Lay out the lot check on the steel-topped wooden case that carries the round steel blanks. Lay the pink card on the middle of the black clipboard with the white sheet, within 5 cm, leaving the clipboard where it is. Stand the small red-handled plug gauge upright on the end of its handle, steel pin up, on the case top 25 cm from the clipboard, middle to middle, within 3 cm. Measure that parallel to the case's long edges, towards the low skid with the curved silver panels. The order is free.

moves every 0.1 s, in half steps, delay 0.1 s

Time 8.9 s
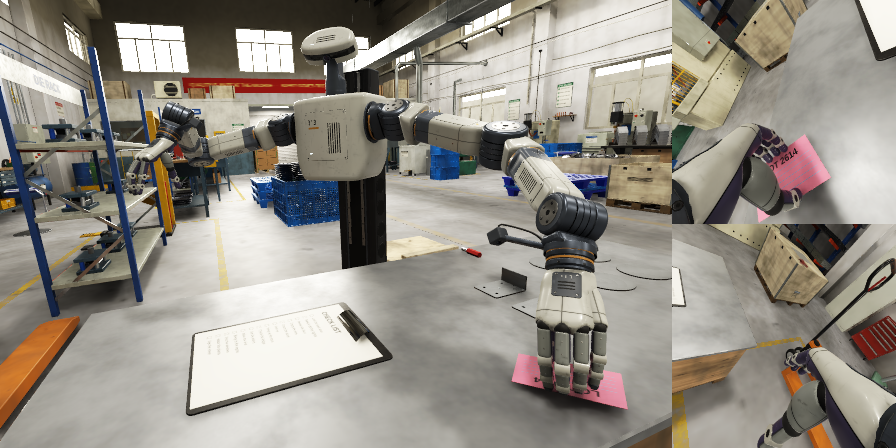C512 R374522489500600500448500414096t515488623i521606624m504606625r487607622l472604602e367500587 L575579359507600495557500582057t515487624i521417625m504415625r488420622l472418609e597503456

L464430511500502500500
L435440521
L410458529500502500500
L394478535501504501500
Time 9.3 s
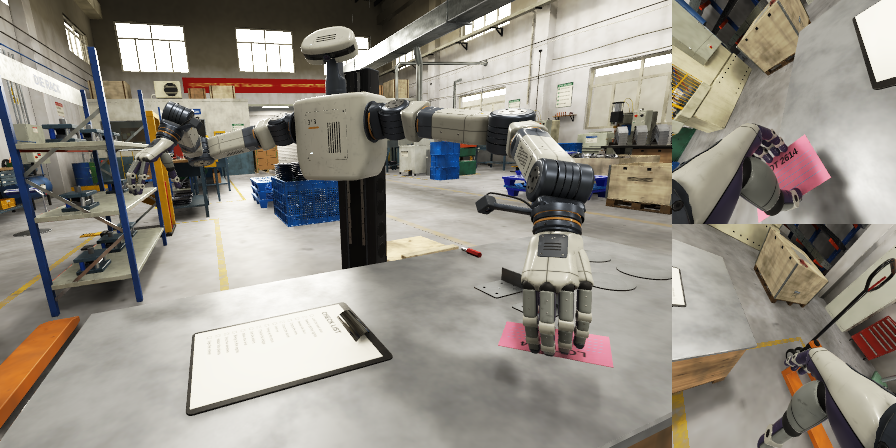C512 R374522489500600500448500414096t515488623i521606624m504606625r487607622l472604602e367500587 L568565361508600494557500582057t515487624i521417625m504415625r488420622l472418609e601496458

L388492535
L388500535
L387500536500502500500e477500481
L387498536500504500500
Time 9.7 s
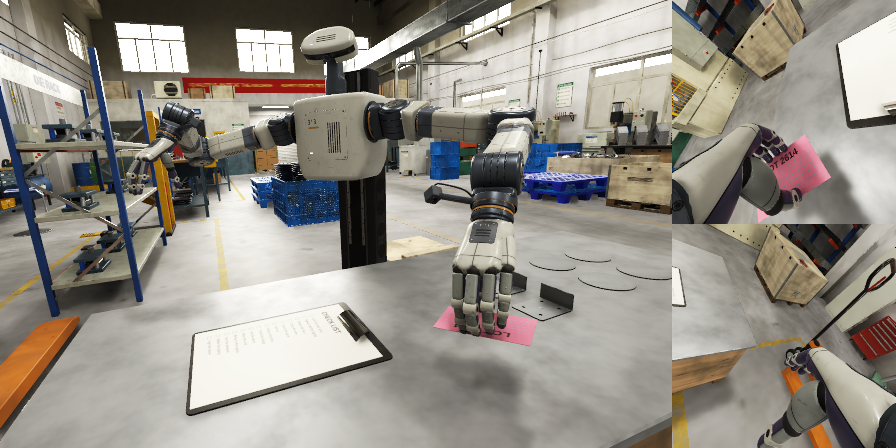C512 R374522489500600500448500414096t515488623i521606624m504606625r487607622l472604602e367500587 L546562368507600495559500581057t515487624i521417625m504415625r488420622l472418609e600495457

L388500535
L387500536501504501500
L387500536
L388500537500504500500
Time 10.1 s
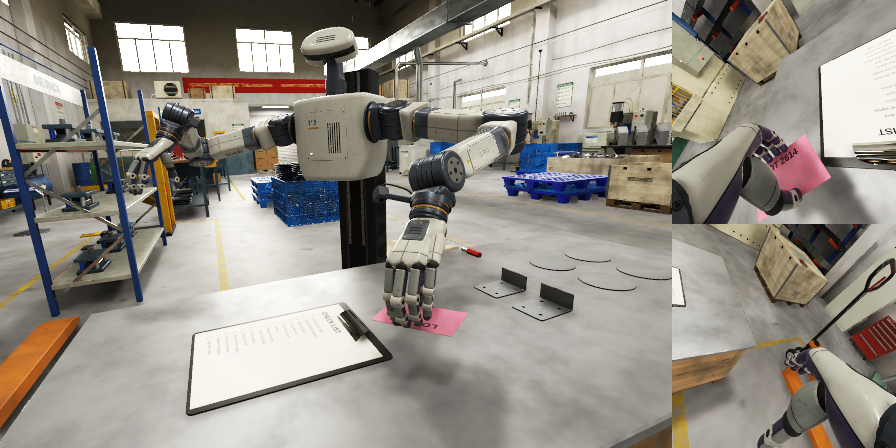C512 R374522489500600500448500414096t515488623i521606624m504606625r487607622l472604602e367500587 L523562375507600495560500580057t515487624i521417625m504415625r488420622l472418609e594497452

L389500536
L388500535500502500500e438510470
L388500535500502500500
L387506536500504500500
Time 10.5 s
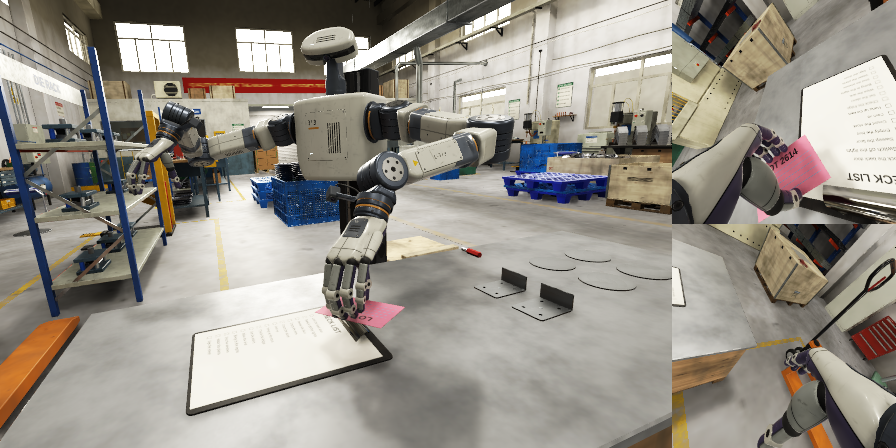C512 R374522489500600500448500414096t515488623i521606624m504606625r487607622l472604602e367500587 L501562382507600495562500579057t515487624i521417625m504415625r488420622l472418609e583500447

L389512536
L404530531500502500500
L419546528500502500500
L445560517500502500500
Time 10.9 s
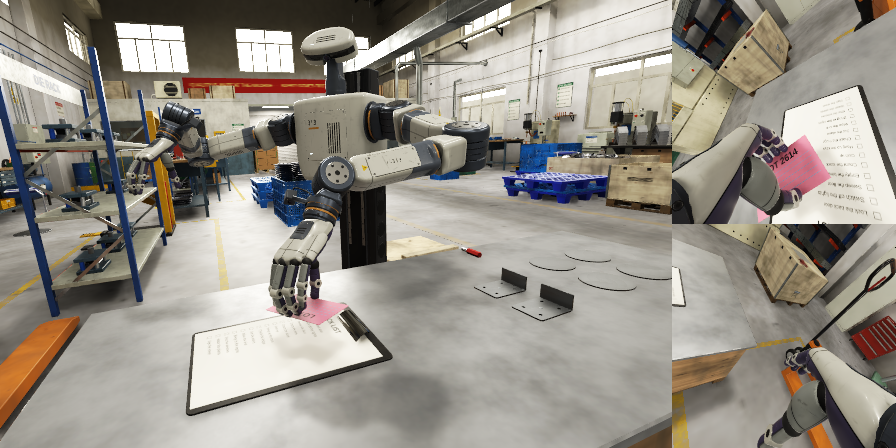C512 R374522489500600500448500414096t515488623i521606624m504606625r487607622l472604602e367500587 L479565389507600495563500577057t515487624i521417625m504415625r488420622l472418609e568504442

L464562511e463524501
L483554505500502500500
L493544504
L497532503
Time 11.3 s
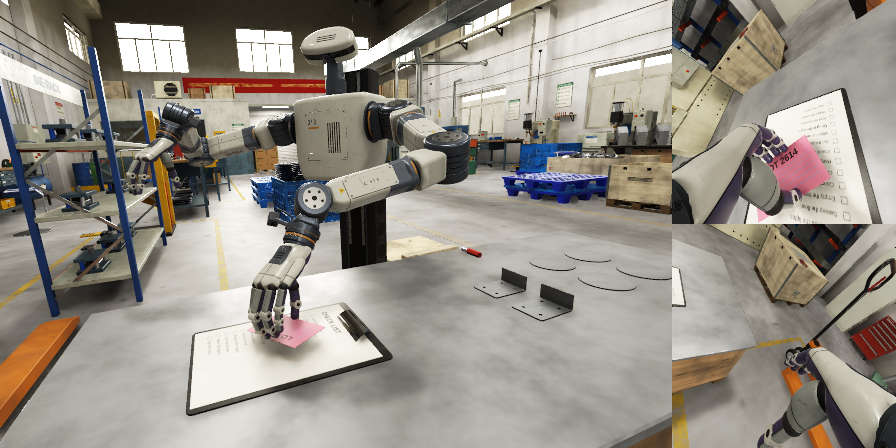C512 R374522489500600500448500414096t515488623i521606624m504606625r487607622l472604602e367500587 L471576392507600495564500577057t515487624i521417625m504414625r488420622l472418609e559509442

L499520501
hold
L500504500
hold
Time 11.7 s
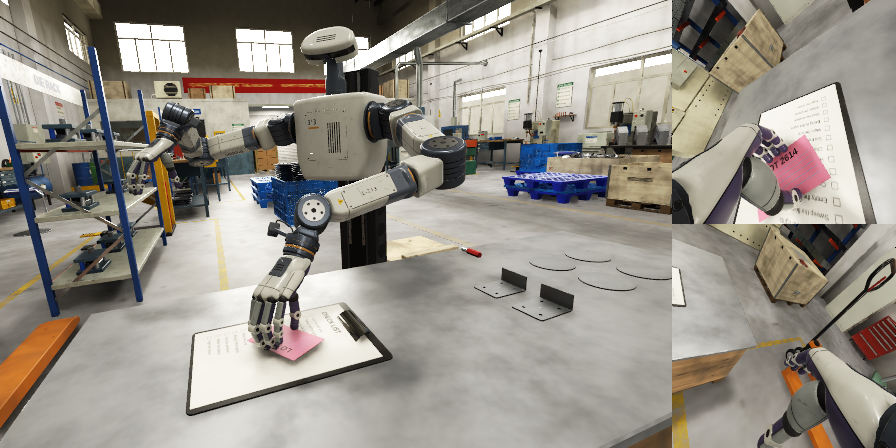C512 R374522489500600500448500414096t515488623i521606624m504606625r487607622l472604602e367500587 L470581392507600495564500576057t515487624i521417625m504415625r488420622l472418609e558511443

hold
hold
Lt500490500i500505500m500504500r500499500l500498500
Lt500500501i500498501m500498500r500492501l500495500
Lt500512500i500490500m500491500r500485500l500487498
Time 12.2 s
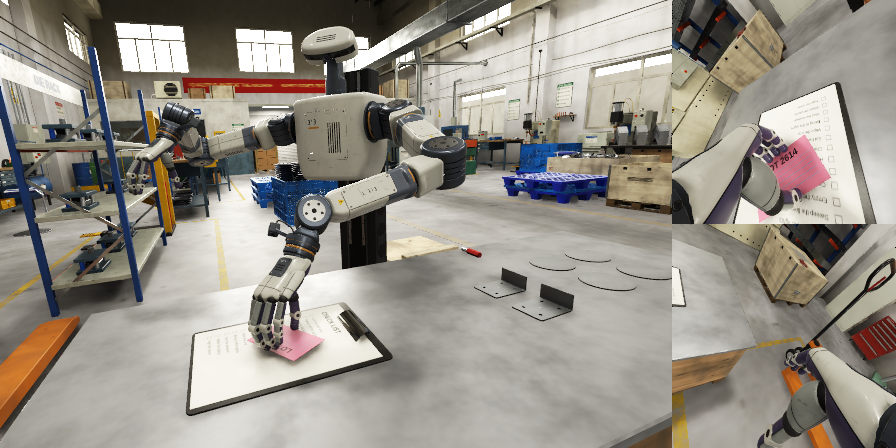C512 R374522489500600500448500414096t515488623i521606624m504606625r487607622l472604602e367500587 L470581392506600495564500576057t515487624i521417625m504415625r488420622l472418609e558512443

Lt500516500i500486500m500489500r500485500l500487496
Lt500515499m500491500
hold
Lt500502500
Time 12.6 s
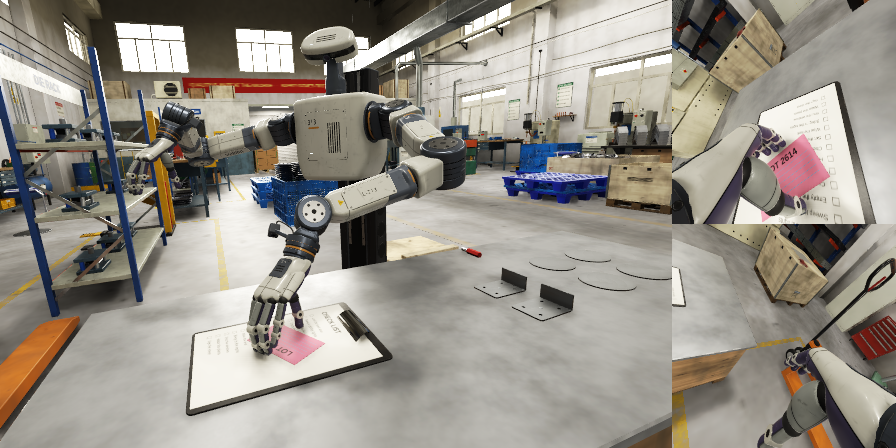C512 R374522489500600500448500414096t515488623i521606624m504606625r487607622l472604602e367500587 L470581392507600495564500576085t515502625i521403626m504404625r488403622l473406607e558512443

hold
hold
hold
L500490500
L500472500
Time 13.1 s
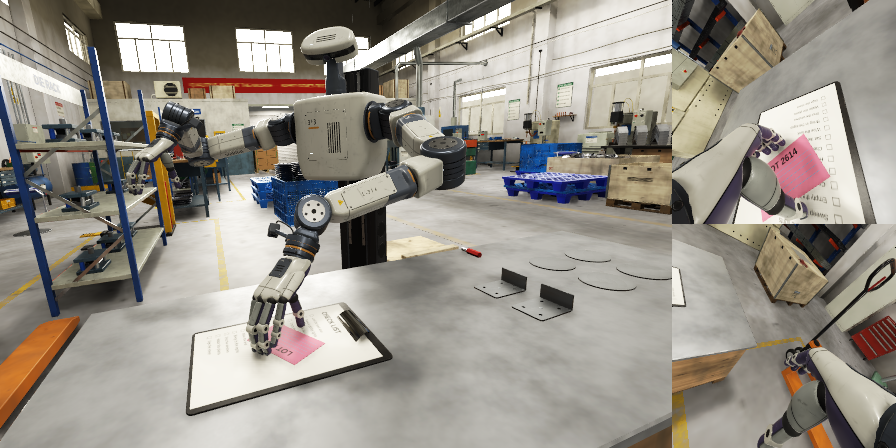C512 R374522489500600500448500414096t515488623i521606624m504606625r487607622l472604602e367500587 L470581392507600495564500576086t515503625i521403626m504403625r488403622l473406607e558512443

L500450500
L501434499
L500422500
L500418500
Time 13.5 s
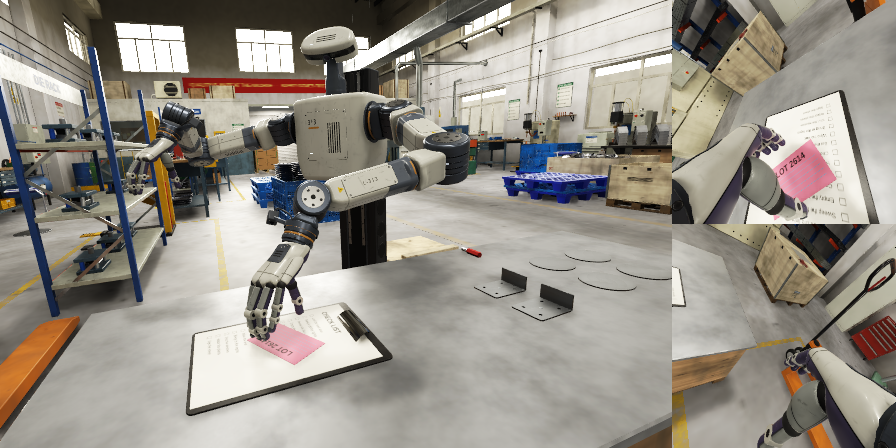C512 R374522489500600500448500414096t515488623i521606624m504606625r487607622l472604602e367500587 L470573392507600495564500576086t515503625i521403626m504403625r488403622l473406607e560508442

L500432500e506466492
L501464499
L500492500
hold
